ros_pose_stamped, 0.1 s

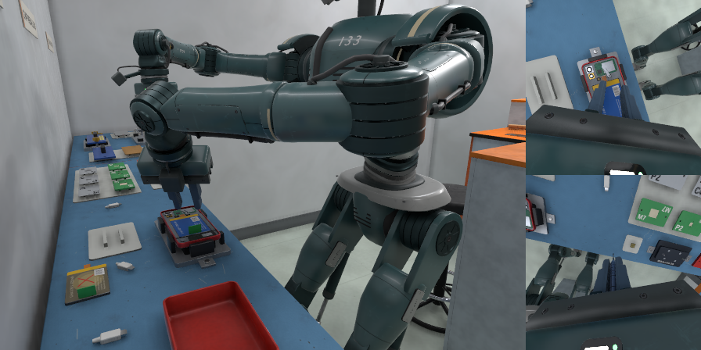R 443 -254 157, -1 0 -100, 45 -89 0, 9. L 455 26 67, -24 -44 -86, -88 48 0, 26. Base. Camera 592 629 290, -42 -86 -28, -90 44 -2
right_pose: {position: {x: 0.4433, y: -0.2543, z: 0.1571}, orientation: {x: -0.973, y: -0.233, z: 0.004, w: 0.001}}
right_gripper: {position: 0.0089}
left_pose: {position: {x: 0.4550, y: 0.0262, z: 0.0672}, orientation: {x: 0.493, y: -0.830, z: 0.134, w: 0.224}}
left_gripper: {position: 0.0260}
base: {forward: 0.0000, left: 0.0000, turn_left: 0.000}

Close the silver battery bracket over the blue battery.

right_pose: {position: {x: 0.4432, y: -0.2544, z: 0.1572}, orientation: {x: -0.973, y: -0.233, z: 0.004, w: 0.001}}
right_gripper: {position: 0.0000}
left_pose: {position: {x: 0.4545, y: 0.0115, z: 0.0673}, orientation: {x: 0.602, y: -0.755, z: 0.161, w: 0.204}}
base: {forward: -0.0001, left: 0.0001, turn_left: 0.000}
